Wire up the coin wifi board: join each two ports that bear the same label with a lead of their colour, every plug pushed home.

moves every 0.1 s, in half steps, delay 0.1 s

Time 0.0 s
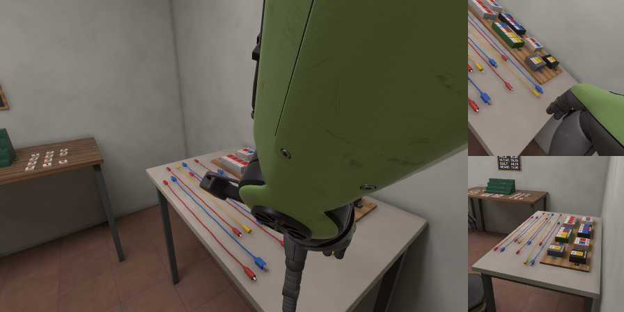C521 R525565309500600500560500580096t515488623i521606624m504606625r487607622e506462240

hold
Rm500498500
Ri498500500m500481499r500489501
Ri496500500m500456485r500458494
Ri495500500m502444462r502436467
Rm502457456r503447447
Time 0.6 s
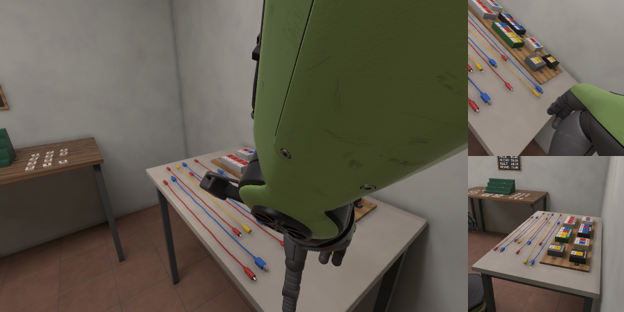C521 R525565309500600500560500580081t515488623i518606624m504563611r488565615e506462240

Ri498500500m502480467r502475456
Rm501495486r501496477
Rm500499493r500499493
Rm500500495r500500495
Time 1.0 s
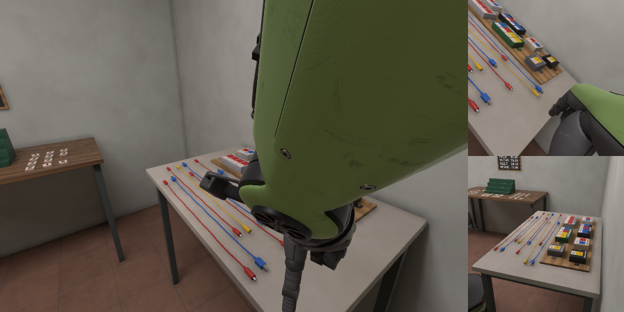C521 R525565309500600500560500580072t515488623i516605624m506543578r490540570e506462240

B502500503
B506500511
B513500523
R502500505 B520501535
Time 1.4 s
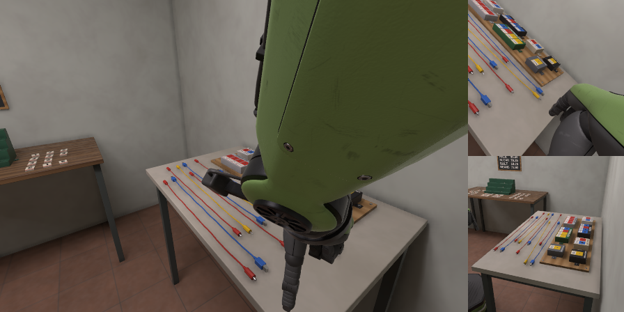C521 R525564314500600500557500582072t515488623i516605624m506543574r490540567e509462245

B526501546
B532502555
B536502562
B540502569
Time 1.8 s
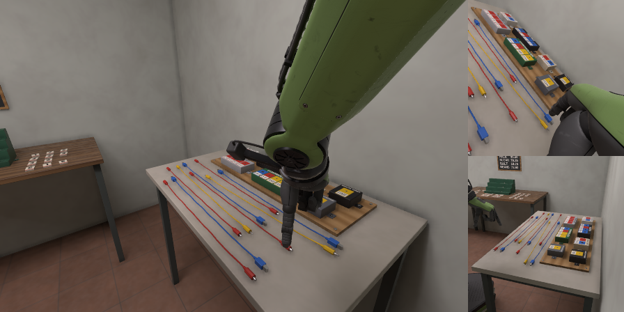C521 R528565347500600500544500590072t515488623i516605624m506543574r490540567e522461276

R497498503 B543503574
B545503579
B546504580
R499500502 B546504579
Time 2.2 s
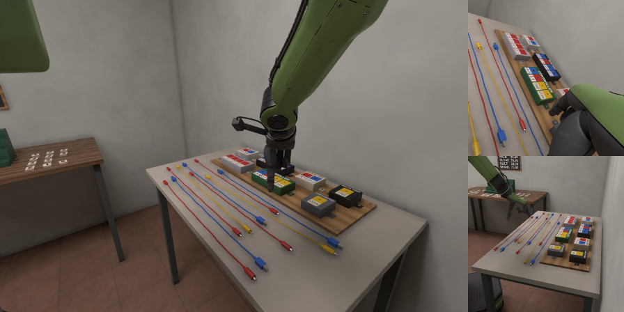C521 R523564393500600500522500597072t515488623i516605624m506543574r490540567e533461323

B546503578
B544503573
B541503570
B537503565
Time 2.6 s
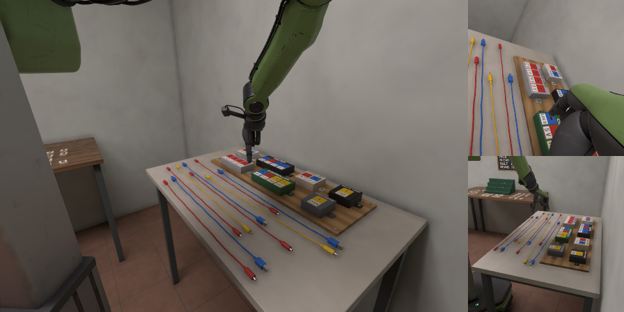C521 R508565437500600500500500600072t515488623i516605624m506543574r490540567e534461371

B532502555
B527502546
B521501535
B515501525
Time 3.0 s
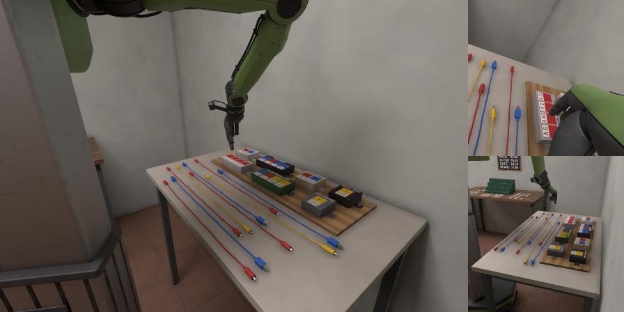C521 R494565461500600499486501599072t515488623i516605624m506543574r490540567e529461396

R502500495 B508501514
hold
hold
hold
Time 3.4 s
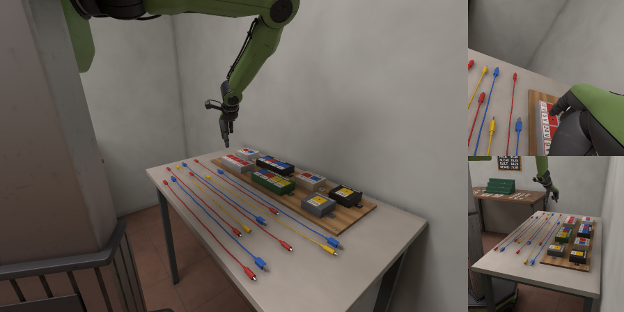C521 R490565467500600500483500599072t515488623i516605624m506543574r490540567e527461406

hold
hold
hold
hold
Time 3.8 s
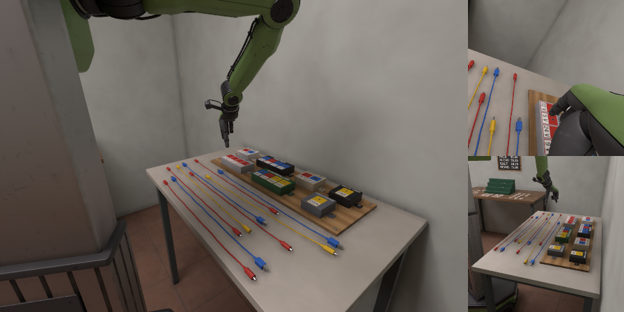C521 R490565467500600500483500599072t515488623i516605624m506543574r490540567e527461405

hold
R502504501508514510500t500503501i499497501 B500500500
R503512503516526523500t500511501i499489501
R502522505520532529500t500511501i500489501
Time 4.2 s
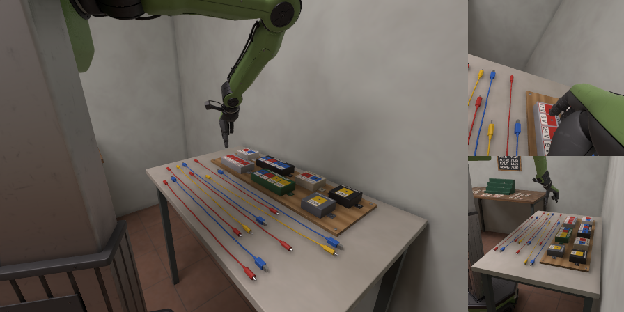C521 R490566467492600506493494600066t515491624i515601625m506543574r490540567e528469396

R499526508519534526500t500512500i500487500
R493532515519536526500t500511500i500488500
R485540524518536528500t500513500i500487500
R479548532517536530500t500514500i500487500
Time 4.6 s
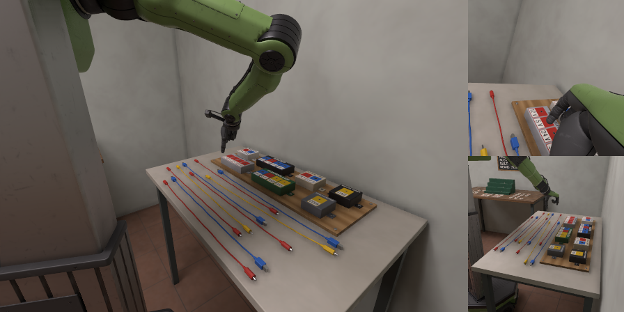C521 R488572471476594523521482596043t515506624i515585625m506543574r490540567e520495378

R473554540516538532500t500512500i500488500
R471566549512542536500t500510500i500488500
R469578554507544538500t500509500i500489500
R471590549501542538500t500509500i500495500
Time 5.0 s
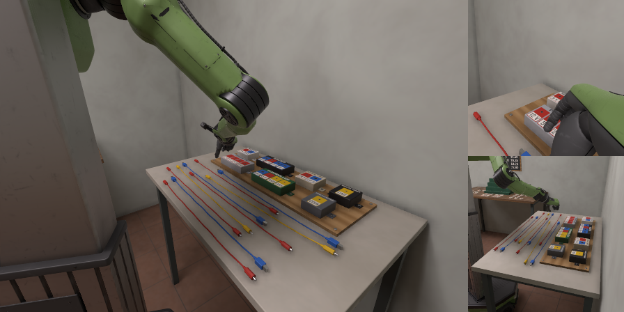C521 R482585481463584540553484583022t515520624i515570625m506543574r490540567e499521374

R479594537494538532500t500504500
R489584519493530525500t501511497i502486496m500500499r500500498
R499568506495520520500t500502500i500498500m500500501r500500499
R503540499498512510500t500512497i501489497m500500499
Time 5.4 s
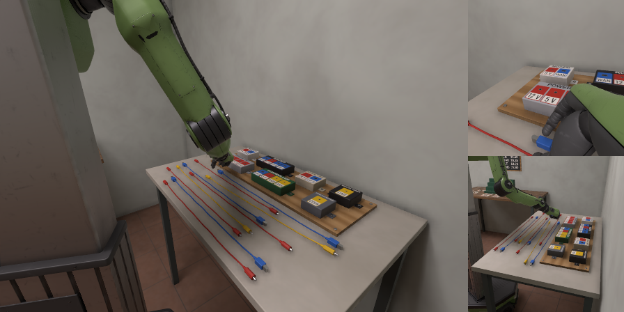C521 R479603486456577546572499570007t516529623i516560623m506543573r490540565e483532382

R503512499498504504500t502526491i503478491m500500497r500501498
Rt500502500i500498500m500501500r500500501
Rt499490503i498511504m500500502
Rm500500502
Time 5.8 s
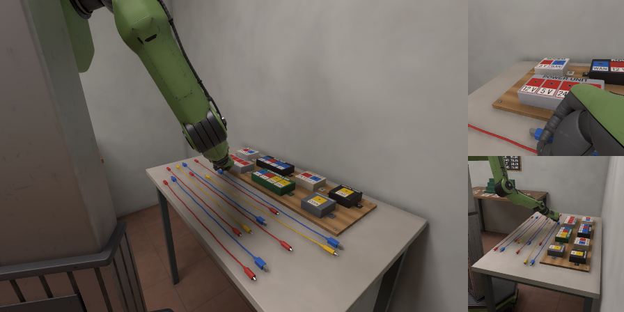C521 R479604486455576547573501568000t515536622i516557623m506544573r490540566e482533382

Ri499509502m500500501
hold
R502500501
hold
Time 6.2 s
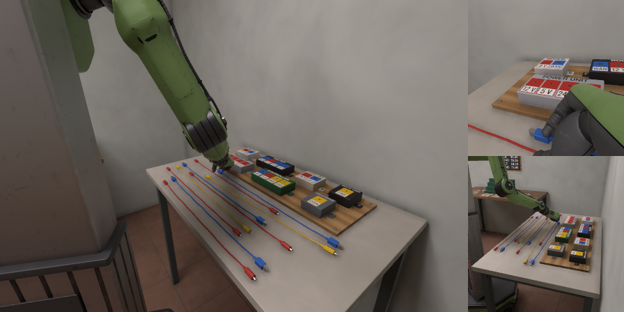C521 R479604486456576547573501568012t515528624i515566625m506544574r490540566e483533382

hold
hold
R509504515500502500500
R515510531501506498500
R516514538501506498500
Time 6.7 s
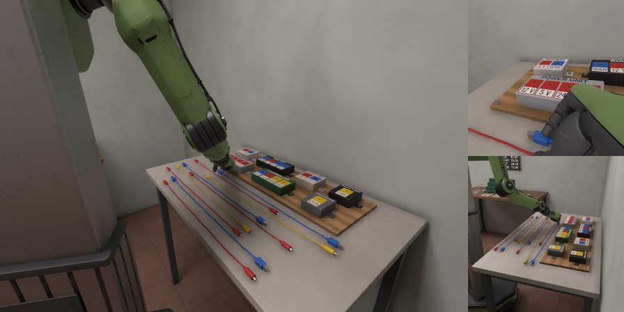C521 R481605488456576547574500568013t515527624i515566625m506544574r490540566e482533384

R514518537501506498500
R509522524
R503522508498502499500
R499516497498500499500
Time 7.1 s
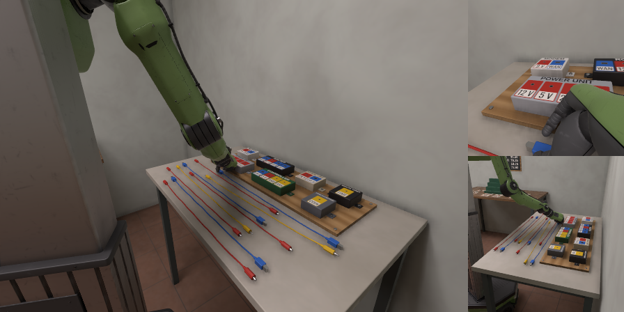C521 R483610494458577549576500565013t515527624i515566625m506544574r490540566e478534393

R495506496
R494502495500498500500
R494500493
R493500492
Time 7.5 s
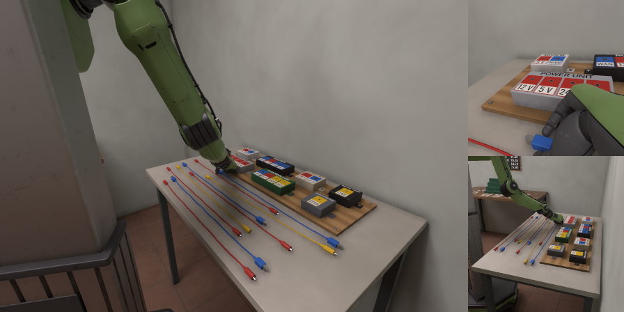C521 R482611493458577548575500566013t515527624i515566625m506544574r490540566e478535392

R492502494500498500500
R492504494
R494506493
R497506497
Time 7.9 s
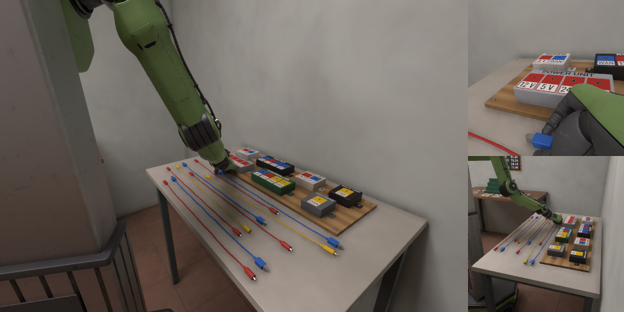C521 R481611492457577548575500567011t515529624i515566626m506544574r490540566e477535392

R502508501t500497501
R502510501t499496501
hold
R499510502
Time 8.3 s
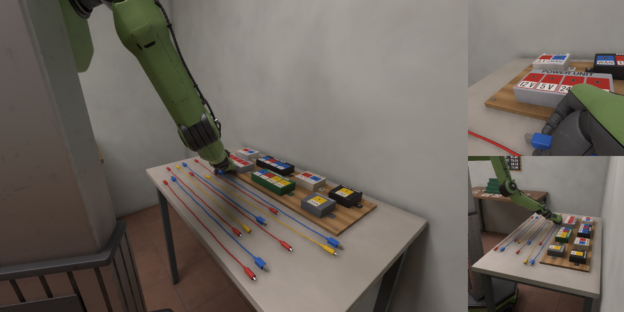C521 R481611492457577548574500567011t516529624i516566625m506544574r490540566e477535392

Rt498496501
Rt498495501i499501500
hold
R501510503t497494501
R505508504
R510506507500502500500i499501500
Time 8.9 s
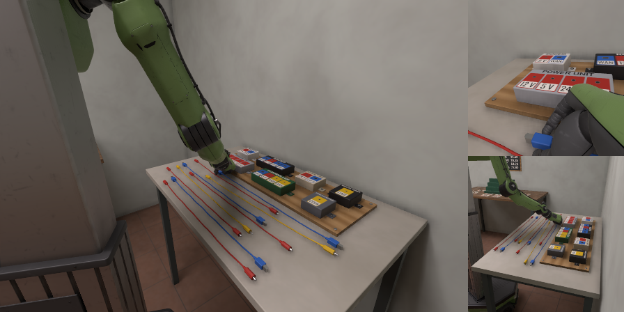C521 R481611492457577548575500567011t516529624i515566625m506544574r490540566e477535392

R510508507t497494500
R506510505498502499500t496495500i499501500
hold
Rt496498500
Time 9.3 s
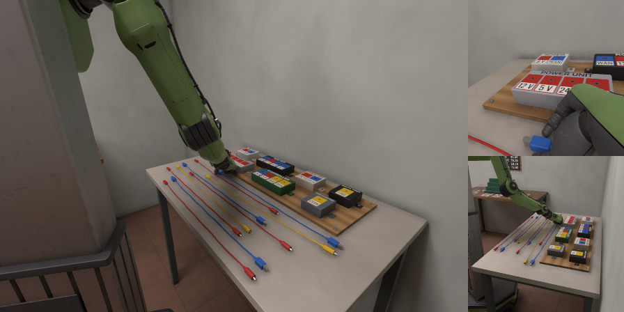C521 R482611492458577548575500566015t516525624i515565625m506544574r490540566e477535392

Rt498504499i500497499r500500499
Rt499511498i501491498m500500497r500500497
Rt500514497i502488497m500500498
Rt499510498i501494499m500500498r500500499
R503504503t498499500i500505501m500500501r500500501
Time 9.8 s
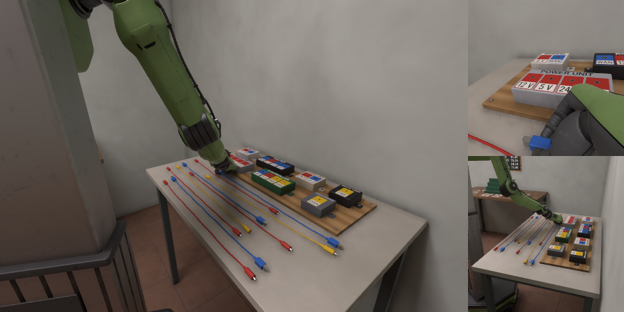C521 R482612492458577548575500566005t518531623i516558624m506544572r490540564e477535393

Rt497495501i499510502m500500502r500500502
R504506502t497494501i499510502
R504508502t497493501i499510501
Rt496493501i498509501
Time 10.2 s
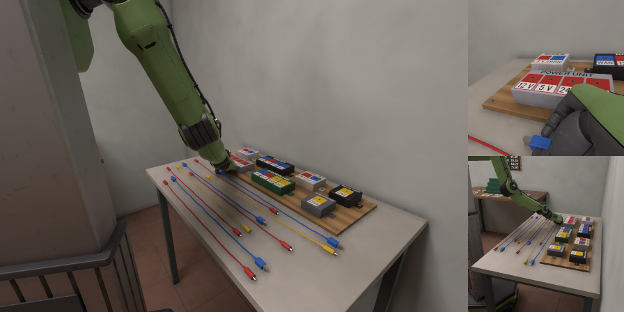C521 R482612493458577548575500566009t517530624i516563624m506544574r490540565e477535393

Rt496492501i498509501
Rt496492501i498508501
Rt497500501i499502501
Rt498503501i499499501
Ri499498501
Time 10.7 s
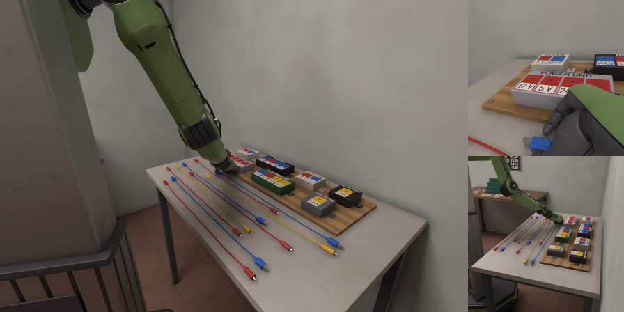C521 R482611493458577549575499566013t517528625i515568625m506544574r490540566e477535393

Rt498505500i500496500
Rt498507500i500494500
Rt498507499i500494499
Rt498507499i500494500
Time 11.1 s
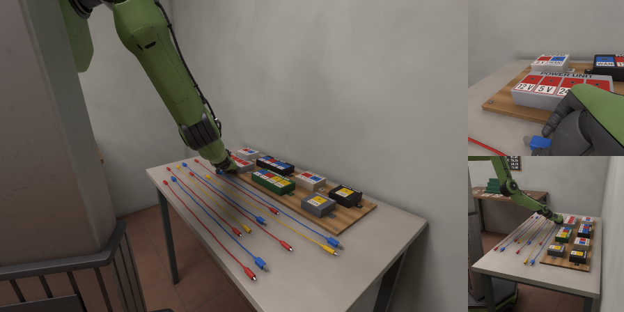C521 R482611493458577549575499566007t517532625i515565626m506544574r490540566e477535393

Rt498507499i500493499
hold
Rt499506498i501491498
Rt501519492i504478492m500500497r500501498
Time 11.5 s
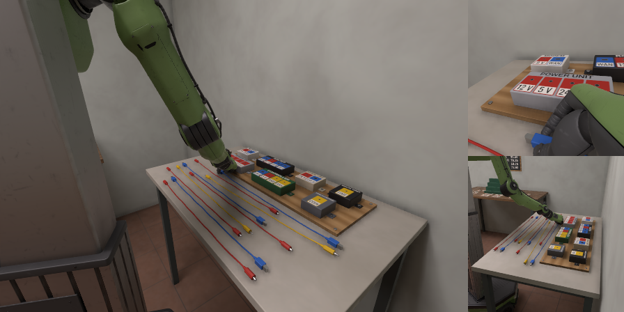C521 R483611493458577549575499566003t517536625i515564626m506544574r490540566e478535393

Rt502531485i506466484r500500497
Rt503534482i506464481m500500497
Ri505464481m500500497r500500497
Rm500500497r500500497
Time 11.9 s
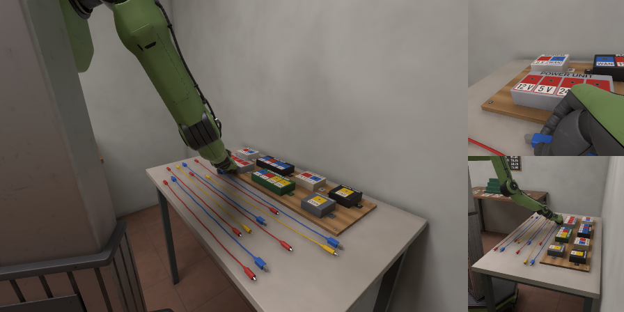C521 R482611493458577549575499566000t517538624i516562626m506544571r490540563e477535393

Rm500500497
Rm500500497r500501497
hold
Rm500500497r500501497
R498508495
Rm500500497r500501498
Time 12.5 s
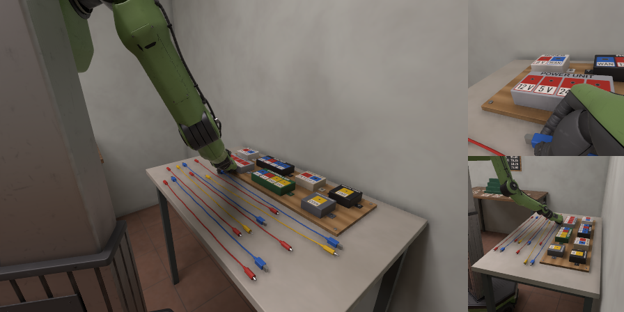C521 R482611493458577549575499566000t517538624i516562626m507544566r490541558e477535393

hold
hold
Ri505470486m500501499r500496502
hold
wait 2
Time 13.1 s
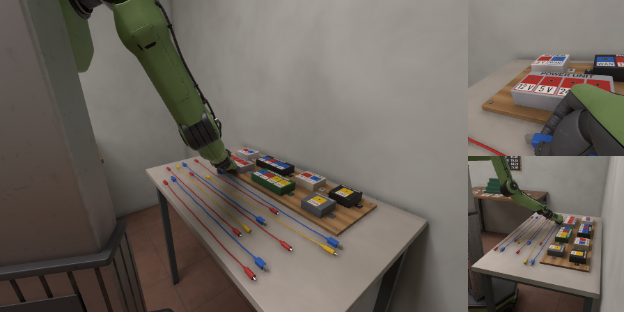C521 R482611493458577549575499566000t516538624i516562626m507545563r490539558e477535393

hold
Rt504532484i504475490
hold
hold
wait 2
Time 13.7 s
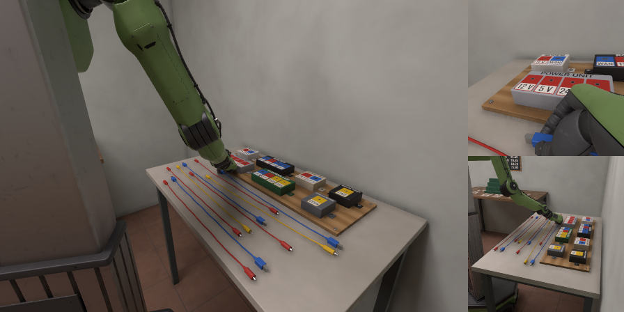C521 R482611493458577549575499566000t516539623i516563626m507545563r490538558e477535393

R501500498
R501486498
R501458498494498495500
R502428495491496487500
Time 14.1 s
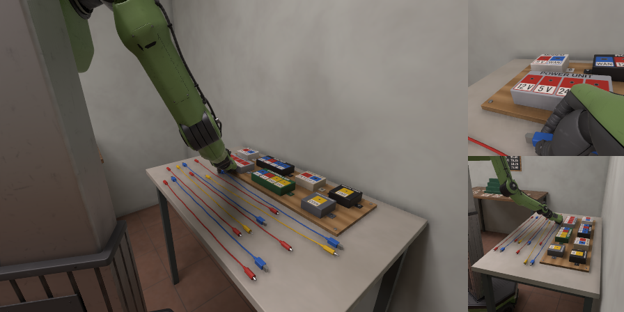C521 R482609493458577548575500566000t517541623i516565627m507545563r490538558e480534390

R517416473485496480500
R536422450482496477500
R548448427478496475500
R554476410476496476500
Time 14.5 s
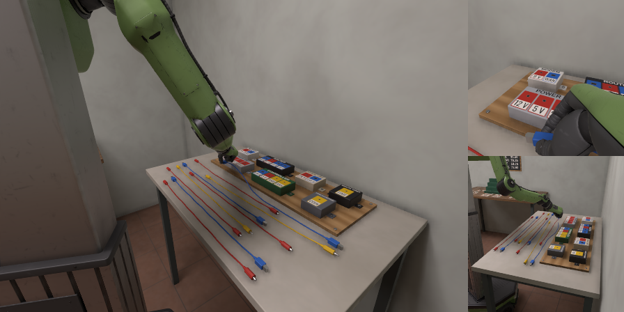C521 R488593485470588537573496568000t517541623i516566627m507545563r490538558e494526380

R554496401472498479500
R551504398472498479500
R549504397472498479500
R549502397472498480500
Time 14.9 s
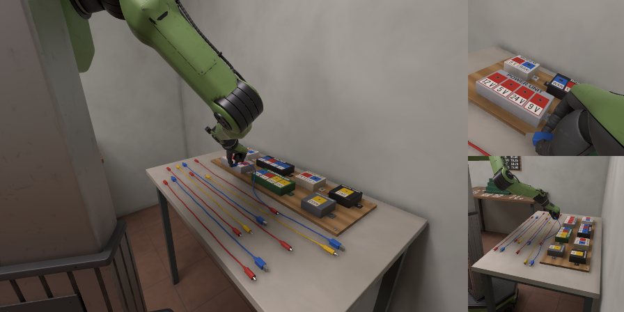C521 R499592466483596521571498570000t517541623i516566627m507545563r490538558e503517373

R551498398472498479500
R551494398471496478500
R550492400469496477500
R545492406471498478500
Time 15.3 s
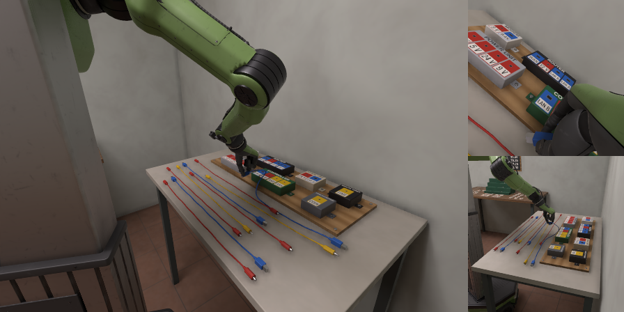C521 R512592441500600497570502572000t517541623i516566627m507545563r490538558e516499367

R528496438482500487500
R509500476494500495500
R500502496498500499500
hold
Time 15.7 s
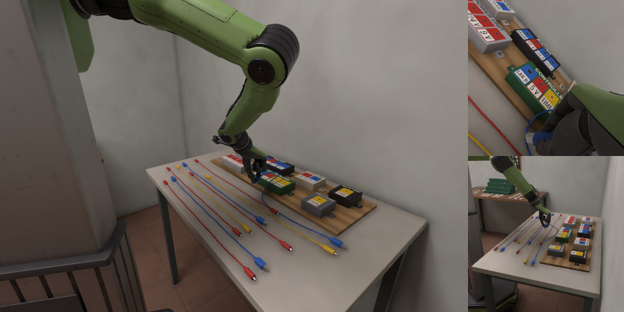C521 R517591431508599486570504572000t517541623i516566627m507545563r490538558e518494366

hold
hold
R497500501
hold
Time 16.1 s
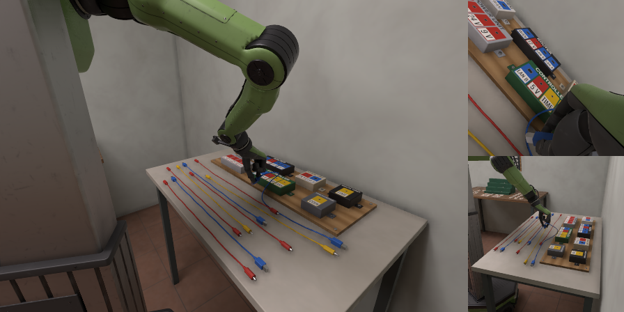C521 R517591430508599486570504572000t517541623i516566627m507545563r490538558e518495366

R497500501
hold
hold
B501500501
B509500507
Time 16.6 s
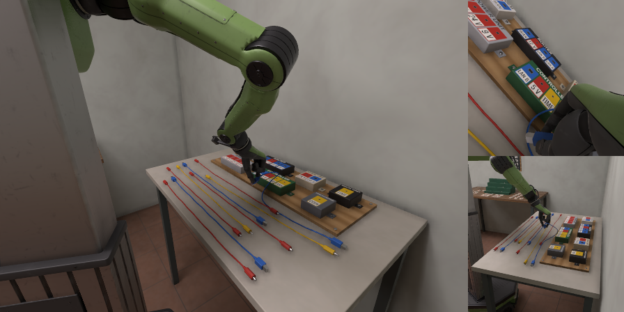C521 R517591431508599486570504572000t517541623i516566627m507545563r490538558e518495366

B523500518
B538501530
B550502540
R495502511 B556502544
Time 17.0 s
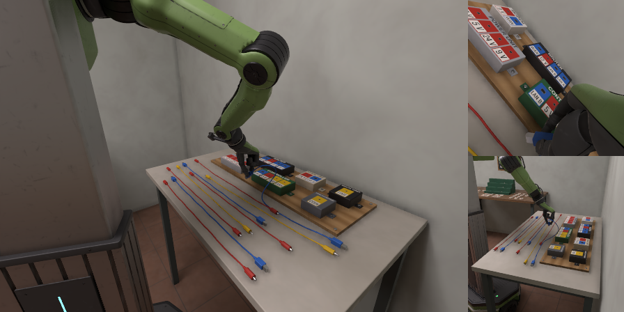C521 R508591453509599487564504577000t517541623i516566627m507545563r490538558e514495389

B556502543
B550502538
B539501530
B523501517
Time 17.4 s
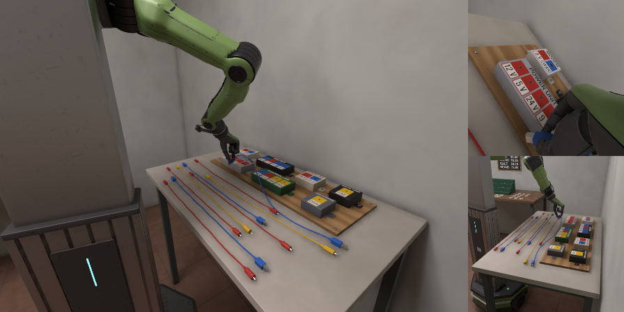C521 R493591483511599487555505583000t517541623i516566627m507545563r490538558e507495416

R503498493
hold
hold
hold
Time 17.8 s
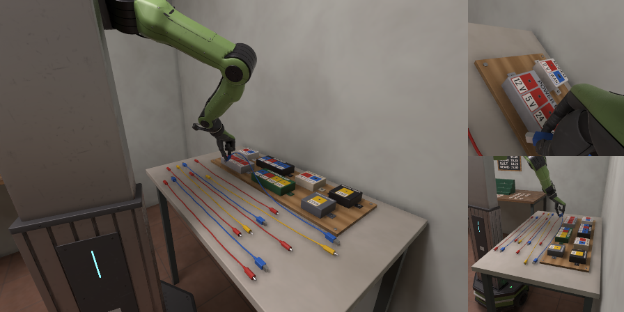C521 R491591487510599488554504584000t517541623i516566627m507545563r490538558e504495425

hold
hold
hold
hold
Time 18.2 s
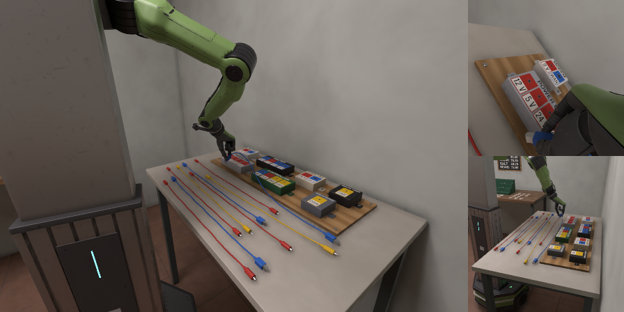C521 R490591488511599488554505584000t517541623i516566627m507545563r490538558e504495425

hold
hold
R541480481492510479500
R582458460484518458500
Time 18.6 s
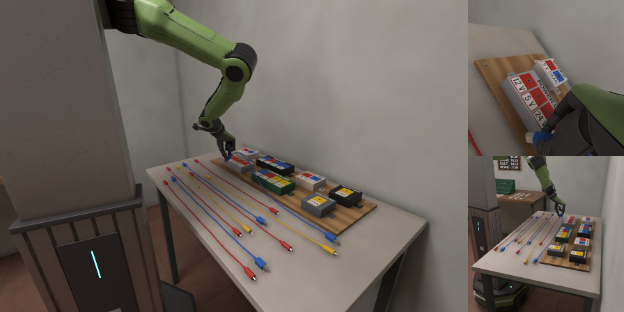C521 R491591487512599487554504584000t517541623i516566627m507545563r490538558e504495425

R599446451484520449500
R592448452485520451500
R558464469491514467500
hold
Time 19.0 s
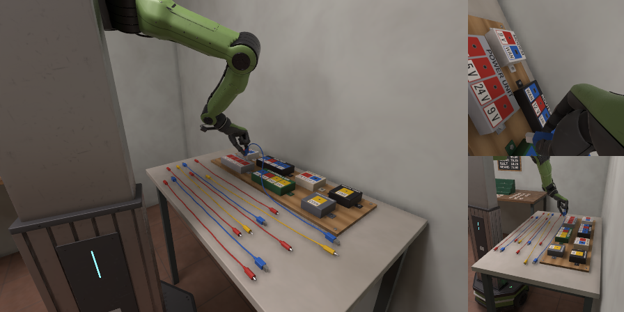C521 R511580477541587474565492575000t517541623i516566627m507545563r490538558e508487429

R503496499
hold
hold
R500510500e500510500
R500526500e500524500
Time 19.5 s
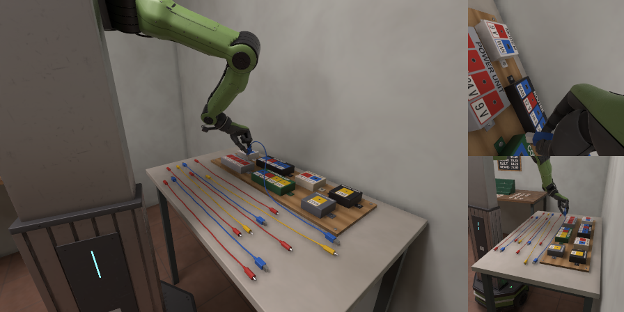C521 R513579477543586472566491575000t517541623i516566627m507545563r490538558e508487429

R498536499e500536500
R498534499e500534500
R498522499e500522500
hold
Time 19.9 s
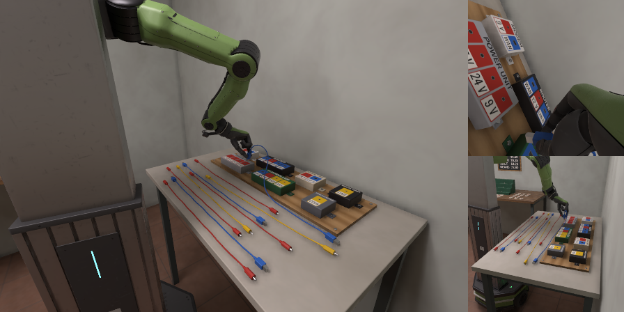C521 R513586477543586472566491575000t517541623i516566627m507545563r490538558e508494429

hold
R500498500
hold
hold
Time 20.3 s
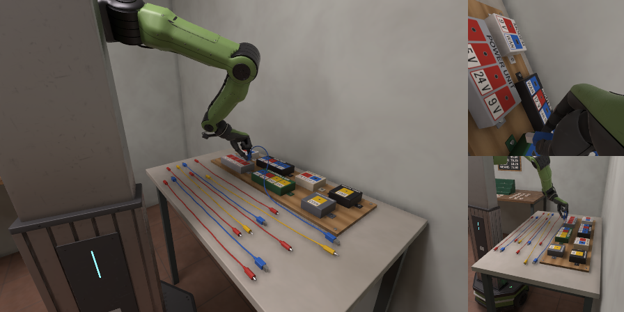C521 R512586477543586472566491575000t517541623i516566627m507545563r490538558e508494429

R499486502498500495500
R498462505498500486500
R517450497494500475500
R553456480486504467500
